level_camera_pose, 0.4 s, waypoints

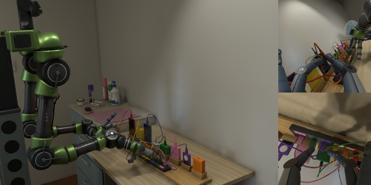R 22 684 1448, 62 67 40, -72 29 62, 76, tips 0 -36 149, 12 102 130, -12 13 146. L -166 595 1654, 89 -30 -34, -9 61 -78, 48, tips 0 10 146, 12 -103 128, -12 -6 144. Base. Camera 748, -1 23 97, 100 5 0
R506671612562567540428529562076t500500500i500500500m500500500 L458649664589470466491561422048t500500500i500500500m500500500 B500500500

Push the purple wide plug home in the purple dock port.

R506671612562567541428529562058t500520496i500501498m500503500 L458649664589470466491561422032t500490497m500519489
